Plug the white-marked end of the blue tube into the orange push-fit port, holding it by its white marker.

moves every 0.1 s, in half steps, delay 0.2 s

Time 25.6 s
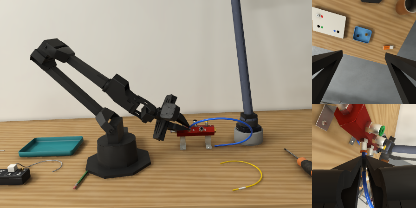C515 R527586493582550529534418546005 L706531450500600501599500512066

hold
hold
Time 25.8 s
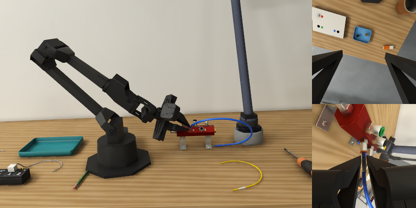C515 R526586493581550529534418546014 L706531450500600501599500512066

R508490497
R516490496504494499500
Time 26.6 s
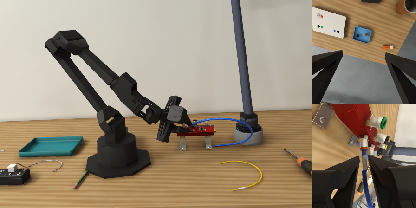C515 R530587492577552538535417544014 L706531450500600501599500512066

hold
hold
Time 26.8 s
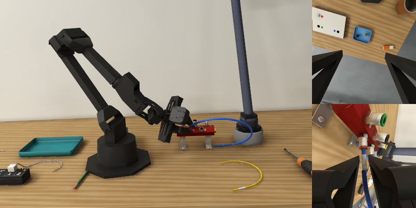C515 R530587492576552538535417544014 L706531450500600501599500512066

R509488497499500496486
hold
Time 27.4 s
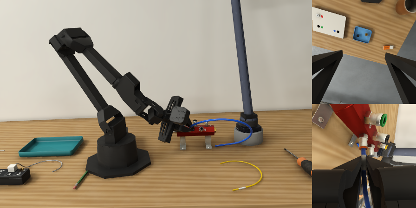C515 R530587492576552539535417544003 L706531450500600501599500512066

R485508533503486503500
R477516547502480506500
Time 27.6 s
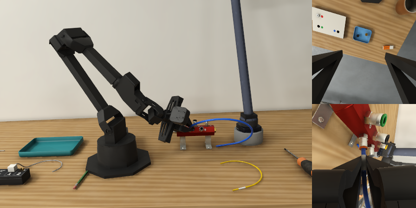C515 R530587492576552539535417544003 L706531450500600501599500512066

R469522556503476508500
R464524564501472508500
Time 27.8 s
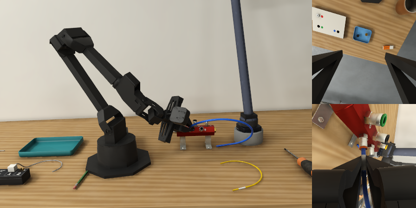C515 R530587492576552539535417543003 L706531450500600501599500512066

R462526570502468510500
R460526572
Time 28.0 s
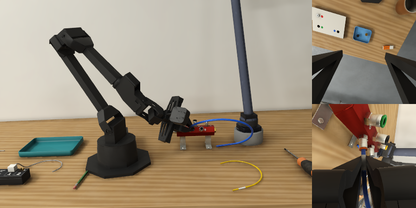C515 R529588492576552538535417543003 L706531450500600501599500512066

R462526571
hold
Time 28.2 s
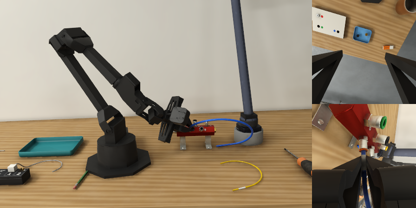C515 R529588492576553538536417543003 L706531450500600501599500512066

R462524570
hold
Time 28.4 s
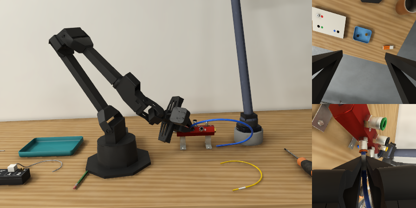C515 R530588493576553539536417543003 L706531450500600501599500512066

hold
R476512545501478504500
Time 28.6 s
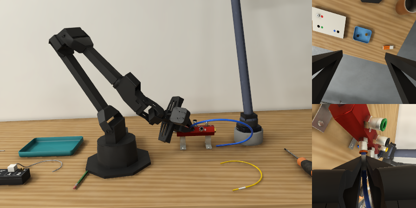C515 R530588493576553539536417543003 L706531450500600501599500512066

R492500524500488500500
R500494506499496498500
R507488491499504496500
R511486483498506494500
R513484478498508494500
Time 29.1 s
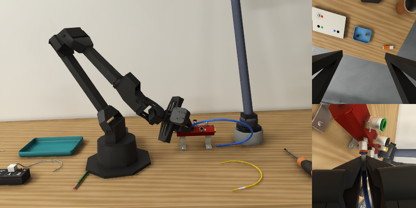C515 R530588493575553539536417542003 L706531450500600501599500512066

hold
hold
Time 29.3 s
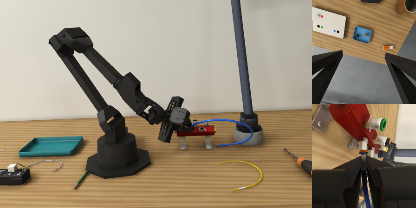C515 R530588493575553539536417542003 L706531450500600501599500512066

R509488490499504496500
R504492500499500498513
R505492502
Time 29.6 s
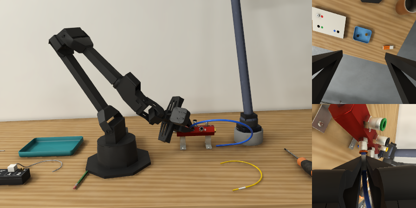C515 R530588493575553539537417542003 L706531450500600501599500512066

hold
R505492502499498496500
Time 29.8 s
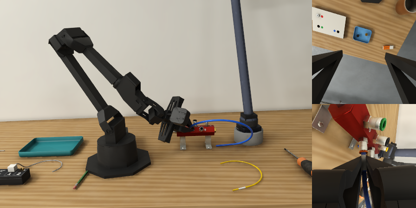C515 R530588493575554539537417542015 L706531450500600501599500512066

R502488499499500496507
R487482499500500496500
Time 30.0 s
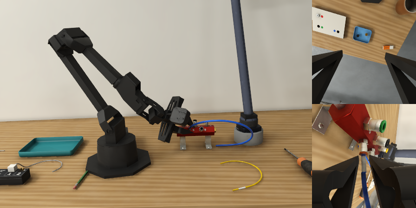C515 R530588494575554539537417542016 L706531450500600501599500512066

R469472497500500496507
R456456491498498494500
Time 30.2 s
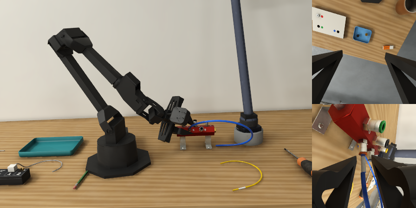C515 R529587494575553539537417542023 L706531450500600501599500512066

R453440483496498495506
R461432480
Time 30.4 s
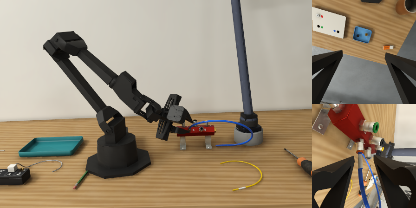C515 R526584493576551539536416540030 L706531450500600501599500512066

R474426475491496499500
R484428478
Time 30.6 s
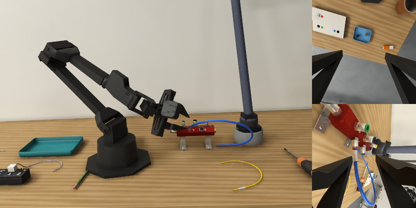C515 R522579492577551539536415540036 L706531450500600501599500512066

R491436482
R496452489
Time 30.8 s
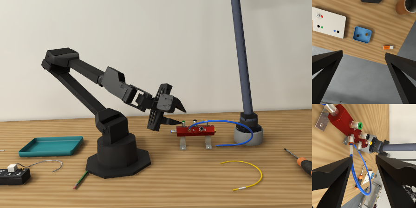C515 R520573490576552539536417542036 L706531450500600501599500512066

hold
R502480495
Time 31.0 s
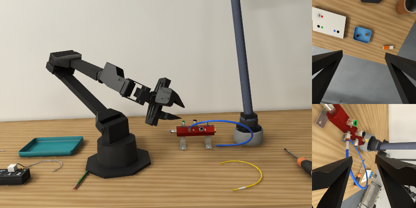C515 R520571489576553539536417543036 L706531450500600501599500512066

hold
hold
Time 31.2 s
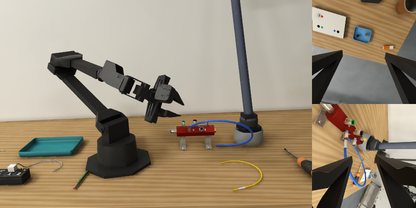C515 R520570489575553539536417543036 L706531450500600501599500512066

hold
hold
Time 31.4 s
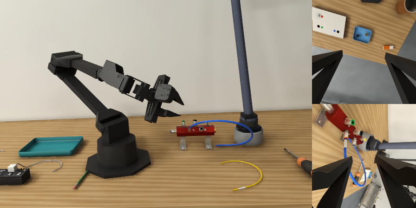C515 R520570489575553539536417543036 L706531450500600501599500512066

hold
hold
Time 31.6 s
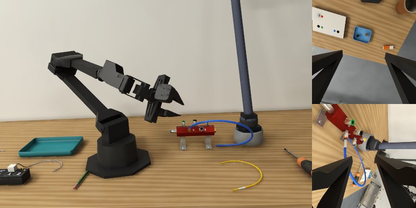C515 R520570489575553539536417543036 L706531450500600501599500512066

hold
hold
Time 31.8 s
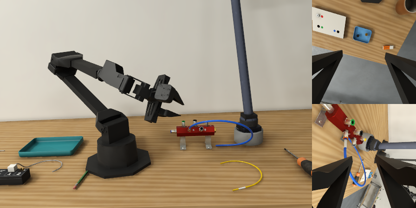C515 R520570489575553539536417543036 L706531450500600501599500512066

hold
hold
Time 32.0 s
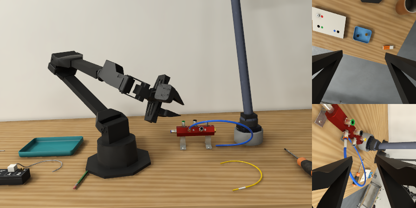C515 R520570489575553539536417543036 L706531450500600501599500512066

done
